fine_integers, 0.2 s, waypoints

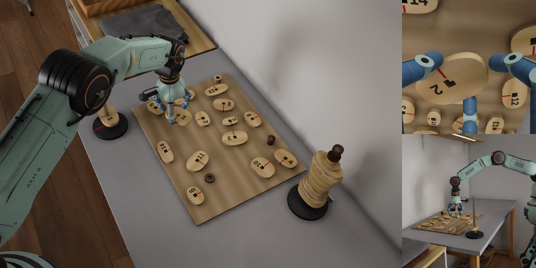R 621 213 91, 1 0 -100, 66 75 1, 59, tips 0 -40 146, 28 17 146, -35 21 147. Base. Camera 162 -385 961, 43 43 -80, 73 -68 2
62136,21344,9115,11125,29236,45,5946,0,-3995,14628,2812,1657,14576,-3454,2133,14673,0,0,0

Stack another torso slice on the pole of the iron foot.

60961,22738,13836,12017,28881,33,4478,0,-3524,14545,2776,1648,14567,-2989,1533,14565,-21,1,0
